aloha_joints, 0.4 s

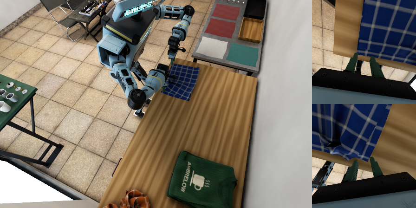R joints 99 45 -98 131 70 -83 57, 343 -165 846, 0 0 -100, 51 -86 0, 36. L joints 101 38 -101 133 69 -83 99, 320 128 845, 0 0 -100, 3 -100 0, 36. Torso joints 433. Base. Camera 622 -848 1852, -24 45 -86, 92 38 -5
[1.756, 0.662, -1.761, 2.314, 1.208, -1.455, 1.723, 0.33, 1.735, 0.790, -1.711, 2.287, 1.227, -1.452, 0.994, 0.32, 0.433, 0.000, 0.000, 0.000]

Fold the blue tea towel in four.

[1.747, 0.664, -1.766, 2.308, 1.197, -1.451, 1.730, 0.33, 1.764, 0.793, -1.753, 2.276, 1.228, -1.418, 0.714, 0.32, 0.433, 0.000, 0.000, 0.000]
